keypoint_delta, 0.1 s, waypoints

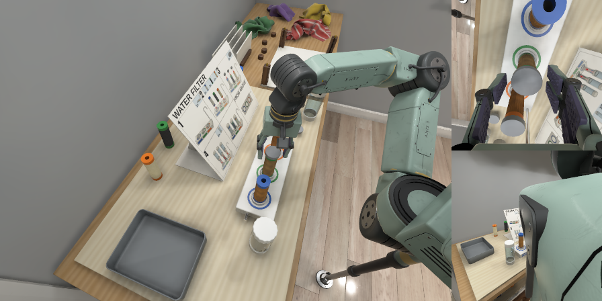R 125 509 367, 0 100 0, -99 0 12, 59. Base. Camera 685, -2 81 59, 100 2 0

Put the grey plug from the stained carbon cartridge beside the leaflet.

R500500500475500504526500497 B500500500
